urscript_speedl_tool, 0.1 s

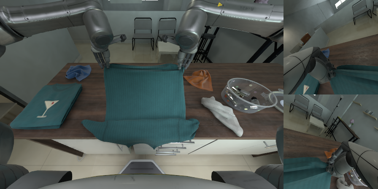R 215 289 459, 4 100 5, 61 -7 79, 0, tips 16 37 134, 25 50 134, 7 53 136, -11 52 132. L -197 291 473, -3 100 6, 59 7 -80, 0, tips 17 -38 133, 25 -50 134, 7 -51 135, -11 -51 132. Base. Head 0 49. Camera 1377, 0 75 66, 100 0 0

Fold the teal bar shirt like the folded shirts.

speedl(in_tool([0.003, -0.031, -0.138, -0.11, 0.05, -0.13]), a=5) # right
rq_move(255) # right
set_thumb([0.000, 0.000, 0.000]) # right
set_index([0.000, 0.000, 0.000]) # right
set_middle([0.000, 0.000, 0.000]) # right
set_ring([0.000, 0.000, 0.000]) # right
speedl(in_tool([-0.041, 0.005, -0.131, 0.15, 0.03, 0.13]), a=5) # left
rq_move(255) # left
set_thumb([0.000, 0.000, 0.000]) # left
set_index([0.000, 0.000, 0.000]) # left
set_middle([0.000, 0.000, 0.000]) # left
set_ring([0.000, 0.000, 0.000]) # left
set_base([0.000, 0.000, 0.00])
set_head([0.00, 0.00])
